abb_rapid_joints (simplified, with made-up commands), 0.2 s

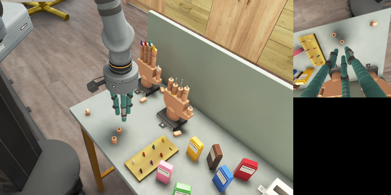R joints 36 -44 50 117 -4 15 -72, 514 -41 99, 0 0 -100, -97 23 0, 27. Torso joints 877. Base. Camera 625 -529 682, -5 70 -71, 99 11 4
MoveAbsJ [35.6,-44.4,49.7,117.2,-3.5,14.8,-71.8], v10, fine, tool0;
g_MoveTo 27.3;
Set_torso [876.8];
Set_base [0.0,0.0,0.0];

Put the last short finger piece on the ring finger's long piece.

MoveAbsJ [37.2,-45.3,52.7,118.8,-2.2,9.7,-71.2], v150, fine, tool0;
